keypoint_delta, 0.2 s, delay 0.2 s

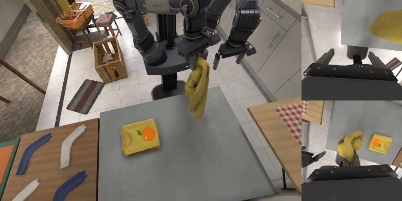R 113 426 399, 9 98 -15, -85 0 -53, 6. L 305 565 525, 0 100 0, -98 0 -20, 110. Base. Camera 911, -12 85 52, 99 14 0

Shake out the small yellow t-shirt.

R501412500504500502497500497 L500500500501500500501500500
